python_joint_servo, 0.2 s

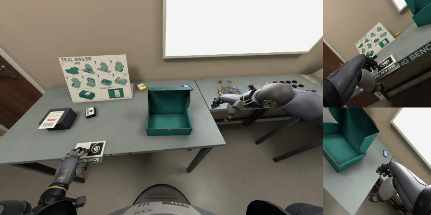R joints 103 81 -105 128 71 -55 33, 462 -286 1003, 0 0 -100, 94 35 0, 73, tips 15 3 124, 21 91 125, 4 91 125, -12 91 122, -28 92 108. L joints 41 93 -124 135 -71 -75 135, 296 365 857, 59 6 -81, -81 -7 -59, 50, tips 15 -13 124, 21 -78 125, 4 -79 125, -12 -77 121, -27 -79 109. Torso joints 701. Base. Head 0 48. Camera 129 0 1411, 67 0 -74, 0 -100 0
right.servo_j([1.796, 1.406, -1.825, 2.226, 1.245, -0.958, 0.578])
right.gripper.move(0.073)
right.move_thumb(0.015, 0.003, 0.124)
right.move_index(0.021, 0.091, 0.125)
right.move_middle(0.004, 0.091, 0.125)
right.move_ring(-0.012, 0.091, 0.122)
right.move_little(-0.028, 0.092, 0.108)
left.servo_j([0.721, 1.621, -2.170, 2.348, -1.237, -1.308, 2.358])
left.gripper.move(0.050)
left.move_thumb(0.015, -0.013, 0.124)
left.move_index(0.021, -0.078, 0.125)
left.move_middle(0.004, -0.079, 0.125)
left.move_ring(-0.012, -0.077, 0.121)
left.move_little(-0.027, -0.079, 0.109)
torso.move(0.701)
base.move(0.000, 0.000, 0.000)
head.move(-0.002, 0.836)

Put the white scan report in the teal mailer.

right.gripper.move(0.074)
right.move_thumb(0.015, 0.002, 0.124)
right.move_little(-0.027, 0.092, 0.108)
left.servo_j([0.681, 1.524, -2.204, 2.270, -1.336, -1.486, 2.401])
left.gripper.move(0.041)
left.move_thumb(0.015, -0.017, 0.124)
left.move_index(0.021, -0.073, 0.125)
left.move_middle(0.004, -0.074, 0.125)
left.move_ring(-0.012, -0.072, 0.121)
left.move_little(-0.027, -0.076, 0.109)
